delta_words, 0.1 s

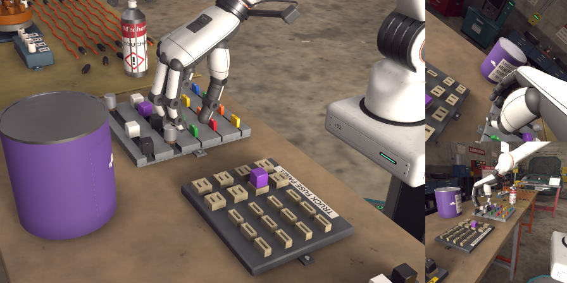R -30 449 825, -6 100 -4, -87 -7 -49, 30, tips 21 41 177, 34 92 178, 9 92 178, -14 57 93, -31 55 85. Base. Camera 532, 1 52 85, 100 -2 0

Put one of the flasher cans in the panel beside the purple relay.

R left 28 down 9 away 34 tipleft 1 open 1t500500500i500500500m500500500r500500500l500500500 B500500500
